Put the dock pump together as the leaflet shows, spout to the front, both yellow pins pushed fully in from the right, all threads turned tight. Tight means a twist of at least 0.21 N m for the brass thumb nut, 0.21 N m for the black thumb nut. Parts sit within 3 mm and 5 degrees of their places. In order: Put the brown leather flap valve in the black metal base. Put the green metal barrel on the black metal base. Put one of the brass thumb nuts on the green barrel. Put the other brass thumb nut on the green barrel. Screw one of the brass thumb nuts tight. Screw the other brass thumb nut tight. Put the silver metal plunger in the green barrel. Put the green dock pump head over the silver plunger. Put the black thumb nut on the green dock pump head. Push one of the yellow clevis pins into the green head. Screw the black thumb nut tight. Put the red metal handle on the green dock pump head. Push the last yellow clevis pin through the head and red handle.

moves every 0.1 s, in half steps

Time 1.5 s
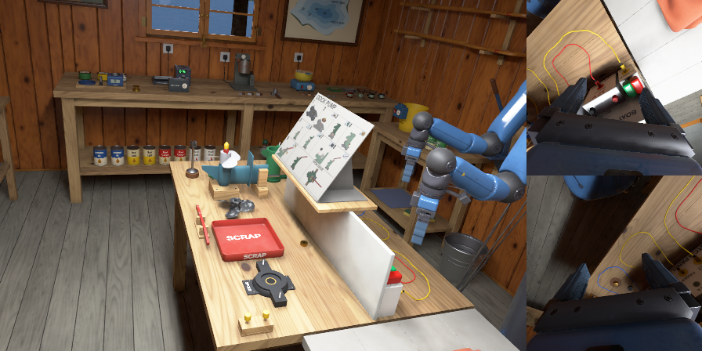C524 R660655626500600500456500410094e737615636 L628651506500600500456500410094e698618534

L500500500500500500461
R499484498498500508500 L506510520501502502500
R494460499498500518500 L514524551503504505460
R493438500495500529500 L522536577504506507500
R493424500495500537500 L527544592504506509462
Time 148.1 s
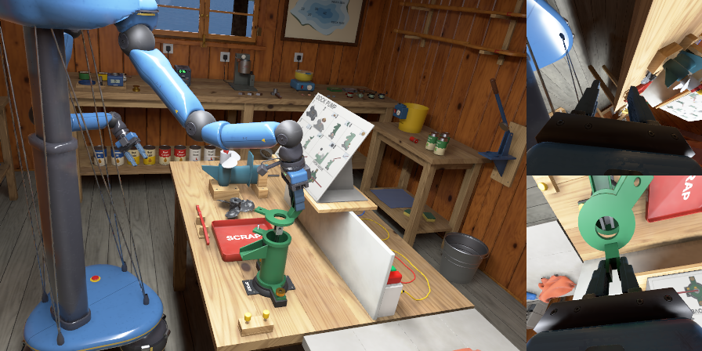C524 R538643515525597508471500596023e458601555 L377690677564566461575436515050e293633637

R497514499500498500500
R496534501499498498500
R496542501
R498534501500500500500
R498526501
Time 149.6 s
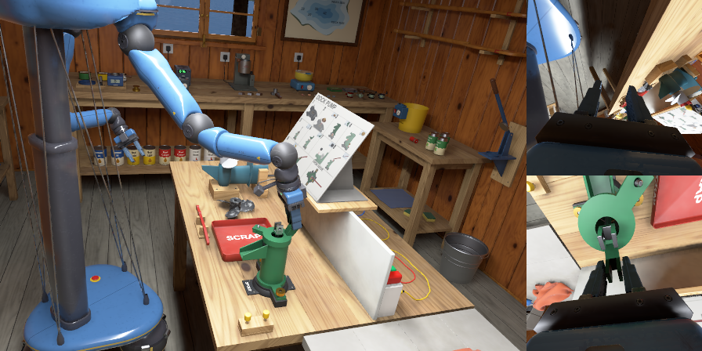C524 R538658515527596508470500595037e457604556 L371689688560571464580448530040e300635639

L440496597475460535500
R500498500 L435496598474458534500
L433494597477454530500
L430492594480448528500
L426492592483440525500
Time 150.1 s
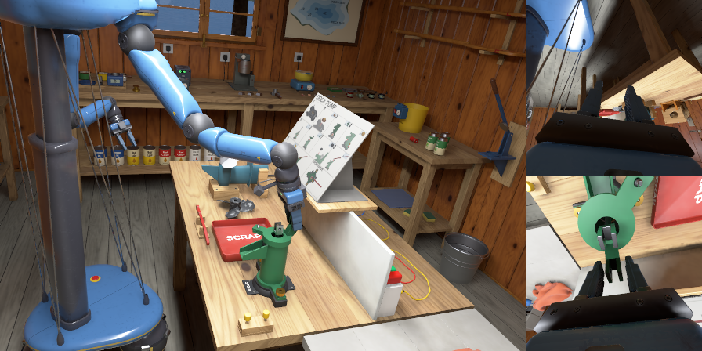C524 R538658515526596508470500595039e457604556 L353688714552580470568481570040e310638652

R500496500 L424492588487436523500
R494472499 L424492581492434520500
R488446496 L424492577495432518500
R487428494 L424492574496430515500
R491420497 L425492571496430512500
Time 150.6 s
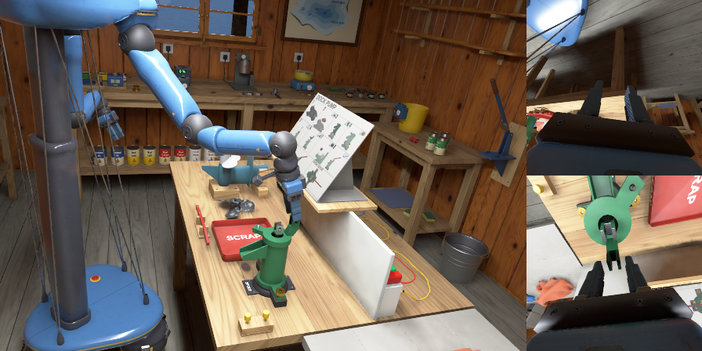C524 R536648515527596508470500595039e456604556 L333686736549587495515497599040e313639659

R494428499 L428492569498430511500
R497446499 L428492569498430511500
R500472500 L427490567498430511500
L428490565498428508500
R500500500 L429490564497428507500
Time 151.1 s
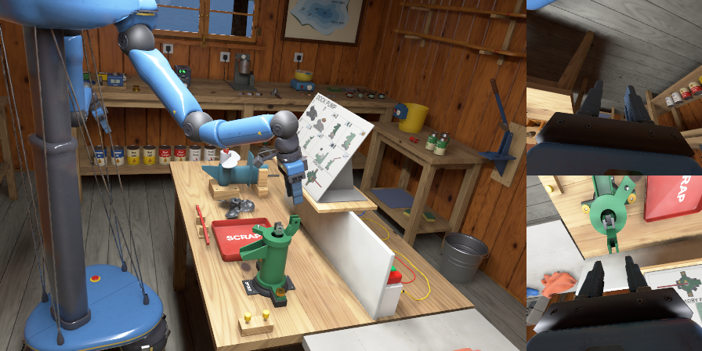C524 R535636515526596508470500595039e457602554 L313683754535591522450498587040e312639665

L429490564497430507500
R500498500 L428490565498432504500
L428490565497430502500
L429490564496430501500
L430490561496430501500
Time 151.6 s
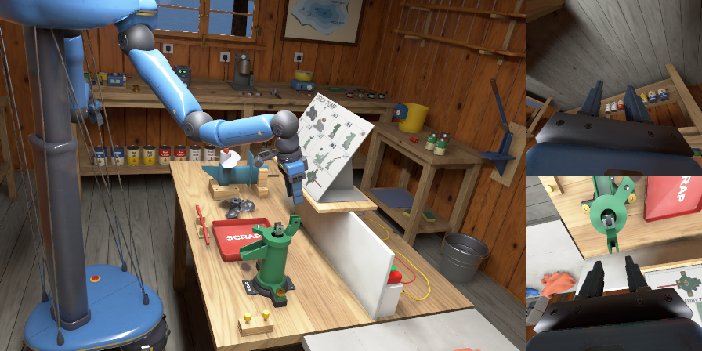C524 R535636514526596508470500595039e457602554 L293681772513593534407499537040e308638676

L430490558496432501500
L435490555497436499500
L448492544499448498500
L462494530500464500500
L480496513500482500500
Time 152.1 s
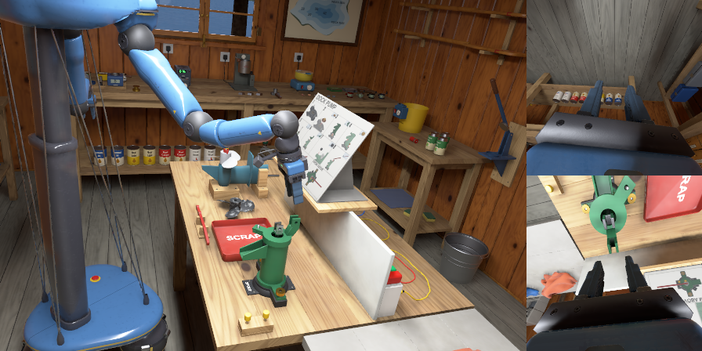C524 R535636515526596508470500595039e457602554 L277679785495594534401500485040e304635690

L493498504500494500500
L500498500
hold
hold
hold
B500501499
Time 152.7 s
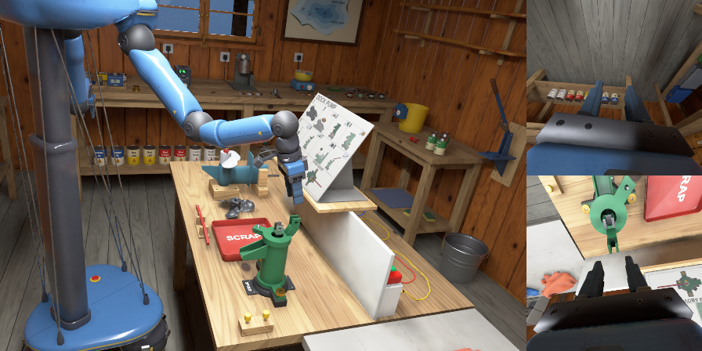C524 R535636514526596508470500595039e457602554 L276678786494594534402500482040e304635690

B501505496
B502510491
B503515486
B504520481
B506525477
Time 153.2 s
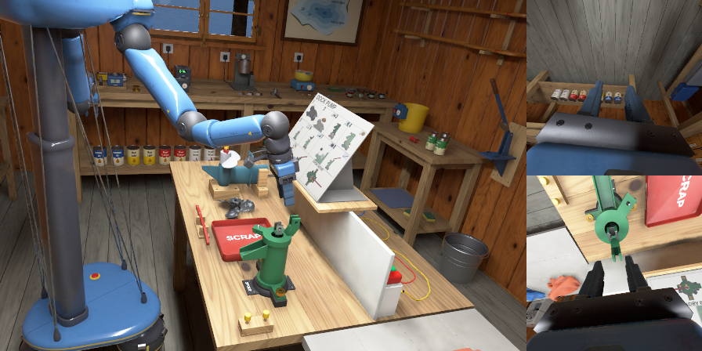C524 R527636511527596507474500596039e450602554 L280678793495594534401500486040e303635697

B507530472
B508535468
B509539464
B510542460
B511546456
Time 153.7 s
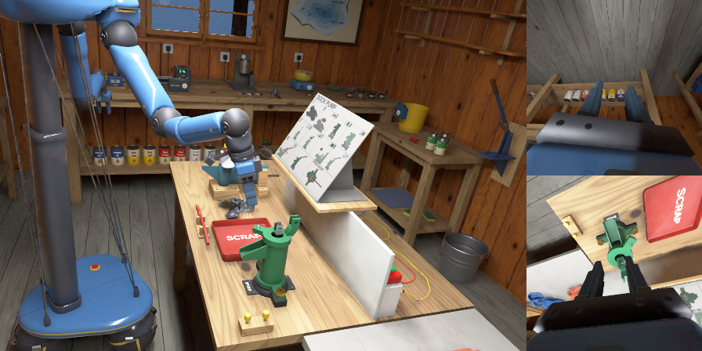C524 R500636504527596504486500599039e430602557 L291678816500594534400500499040e301635717

B512551452
B513554449
B514557447
B515560444
B516562441
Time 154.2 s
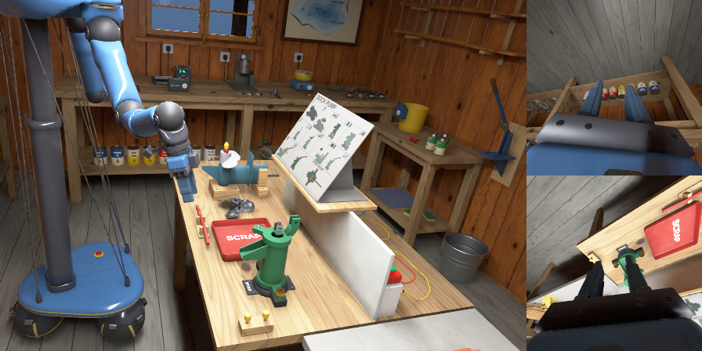C524 R456636501528596498506500600039e398602567 L313678848507594534402500519040e304635749

B517564439
B517566437
B518568436
B518569435
B518570434
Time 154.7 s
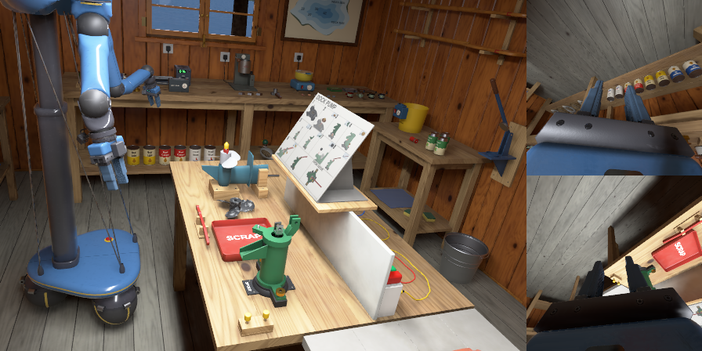C524 R404636508527596492530500595039e363602586 L349678879515594531409500542040e317635786

B518571433
B519571433
B519571433
B518570434
B518568435
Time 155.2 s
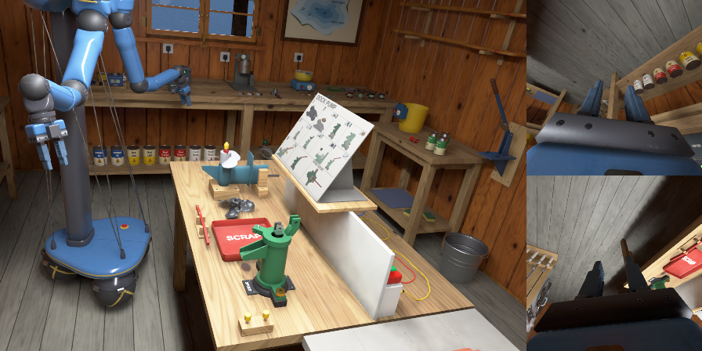C524 R352636530523596485554500584039e333602616 L395678903522594526423500564040e339635821

B518567436
B517566438
B516564440
B515562442
B515559444
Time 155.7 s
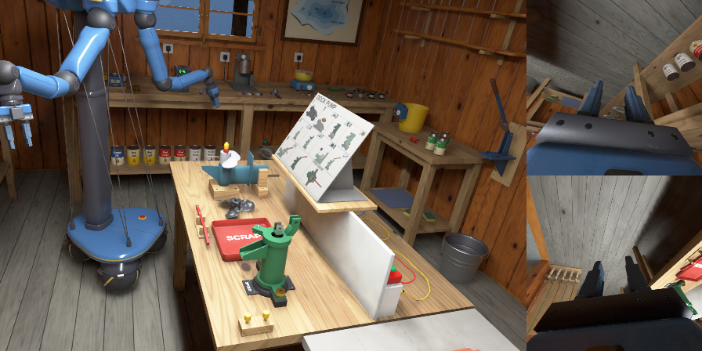C524 R311636561519596480572500569039e313602649 L440678913528594520441500580040e367635846

B514556447
B513553450
B512549453
B511545457
B509541461
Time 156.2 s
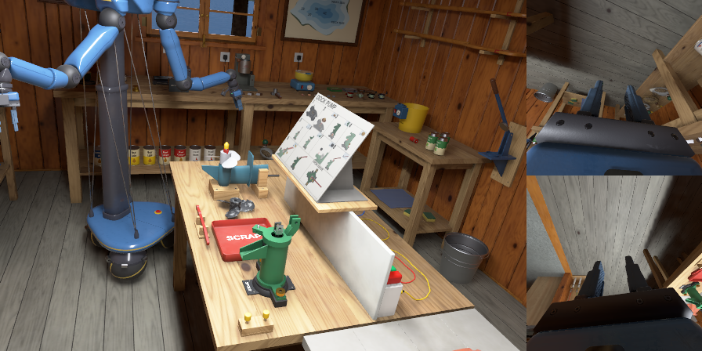C524 R285636592515596477584500554039e302602677 L478679913531594515457500590040e393635862

B508537465
B507533469
B506528474
B505524478
B504519482
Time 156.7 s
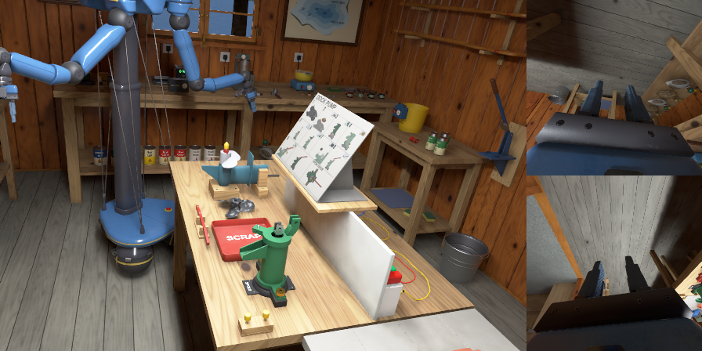C524 R271636613512596475590500544039e299602696 L500679910532594511467500595040e410635868

B503514487
B502508492
hold
B501503498
B502507497
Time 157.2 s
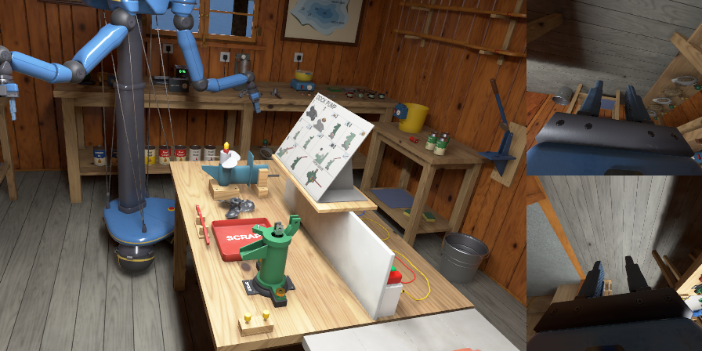C524 R268636618512596475591500542039e298602700 L505678909533594510470500595040e414635870

B504513493
B507518490
B509524487
B511529484
B512534481
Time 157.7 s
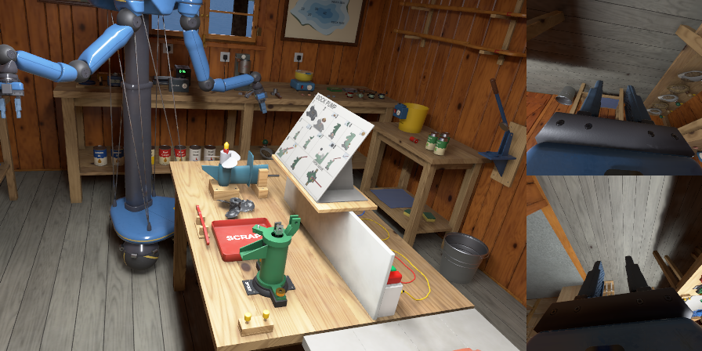C524 R269636629511596474593500538039e302602710 L518678909533594509474500597040e425635874

B514538478
B516542476
B518546474
B519550472
B520553470
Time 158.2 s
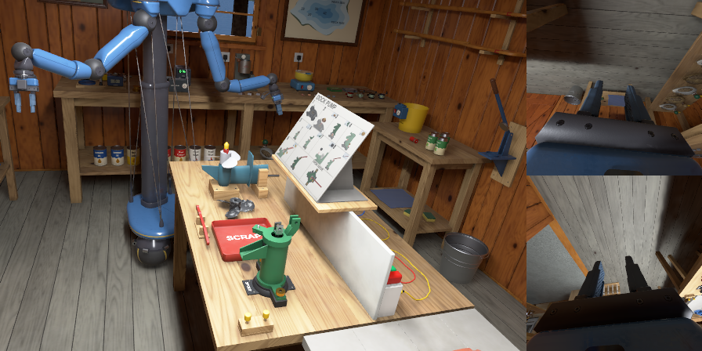C524 R271636652508596474596500529039e312602730 L545678907534594506484500599040e450635882

B521556468
B523559466
B524562465
B525564464
B525565463
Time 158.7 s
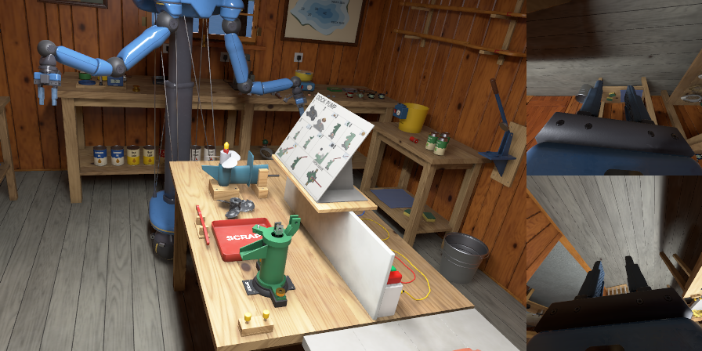C524 R278636685505596473599500516039e329602756 L584678901535594501497500600040e486635888

B526566462
B526567461
B526567461
B526567462
B526566463
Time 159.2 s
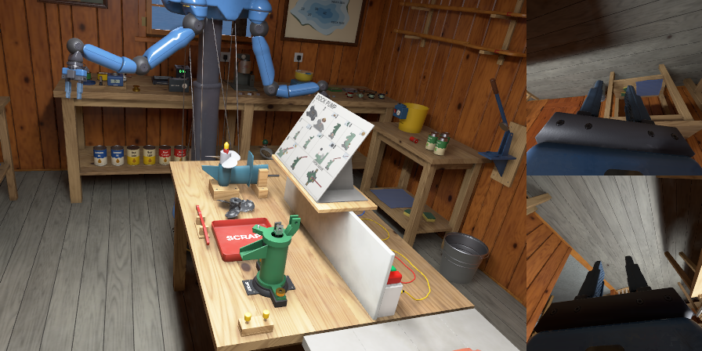C524 R291636720500596472600500501039e352602783 L626678888534594496512500599040e527635890

B526566463
B526565463
B524562464
B523560465
B522558467
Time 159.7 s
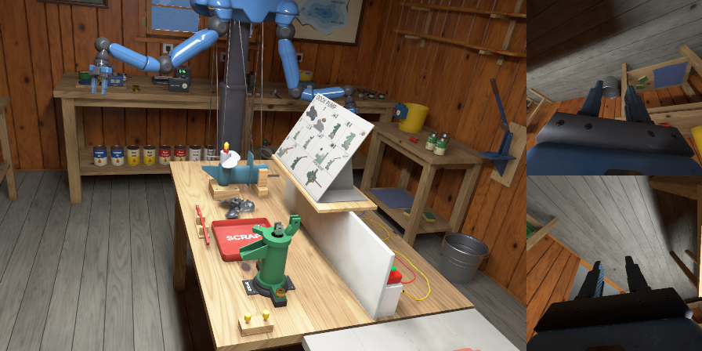C524 R308635750496596472599500487039e377602804 L663679870533594491525500597040e565635886

B521555469
B520551471
B518548473
B516544475
B515539477
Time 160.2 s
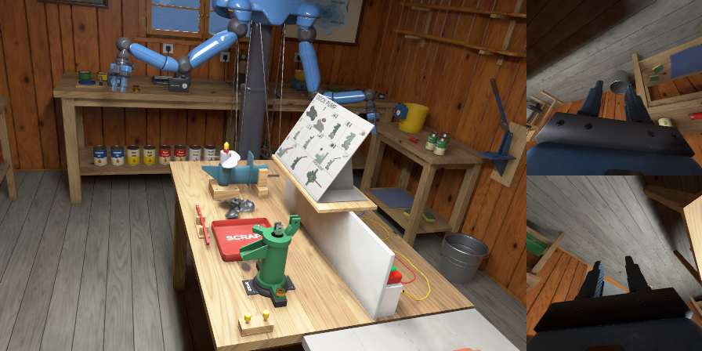C524 R325636772493596473597500476039e399602818 L691679853532594488536500593040e595635879

B513535480
B511530483
B509525486
B508520488
B505515491
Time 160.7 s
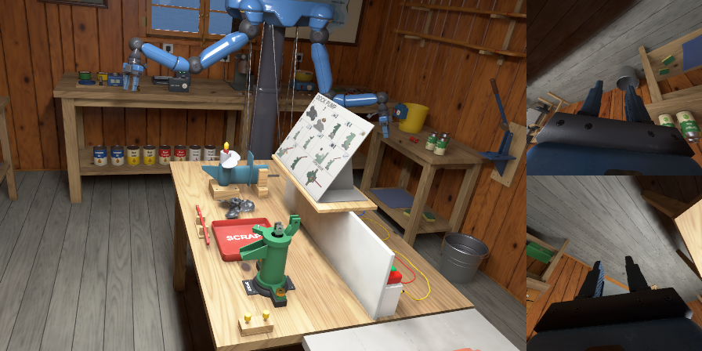C524 R335636784491596474595500470039e411602825 L705679841531594486542500591040e611635873

B503510495
B501505498
B500502497
B499504494
B498509488
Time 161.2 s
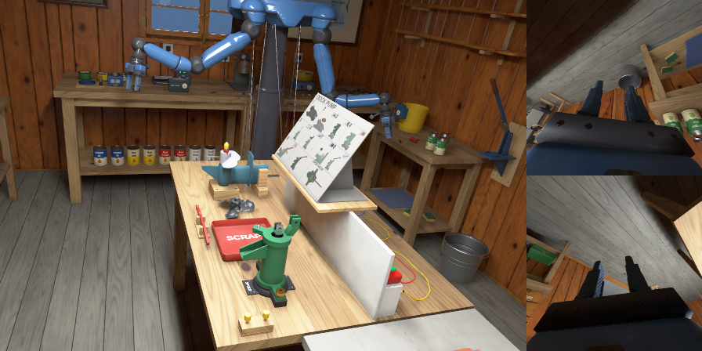C524 R335636788491596474595500468039e414602828 L707678838531594485543500590040e614635872

B498514483
B497517477
B496521473
B496525468
B495528463
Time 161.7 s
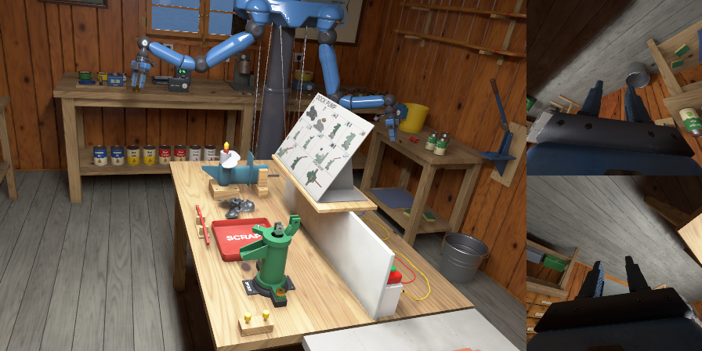C524 R337636811489596475592500460039e418602843 L711678826529594482552500586040e622635869

B495531457
B494535453
B494538449
B494541446
B494543442
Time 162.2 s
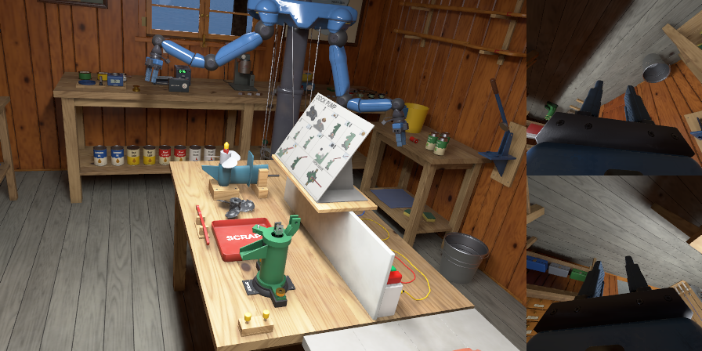C524 R345636856484596477583500444039e431602872 L716678802526594477567500575040e636635860

B493546438
B492548435
B492551432
B493553430
B493554428
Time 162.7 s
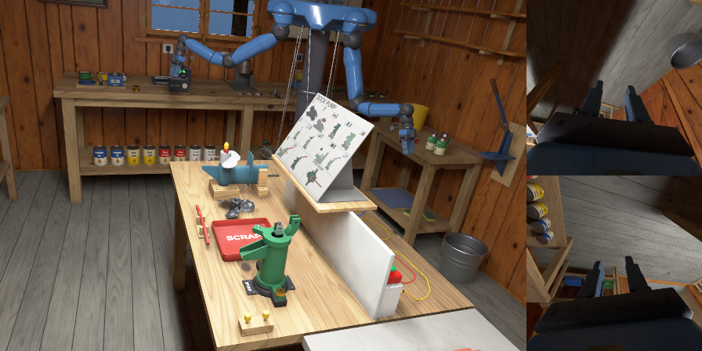C524 R369636914479596482566500424039e457602908 L714678767519594471583500555040e652635844

B492555426
B492557424
B492558423
B493558423
B492558422
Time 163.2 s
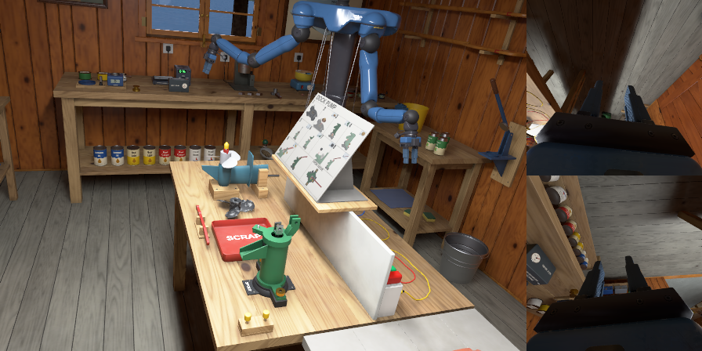C524 R414636970475596489541500409039e496602939 L702678730510594467596500529040e664635821

B492558422
B492557423
B493557424
B493557424
B492555426
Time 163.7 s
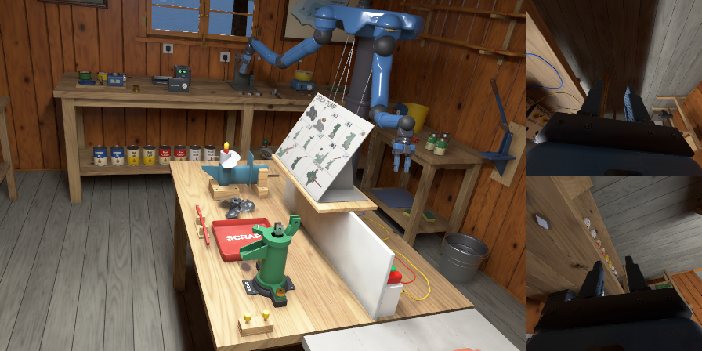C524 R475636999472596497512500401039e544602957 L679678696500594466600500499040e670635795

B492553428
B492552430
B493551432
B493548436
B493546439
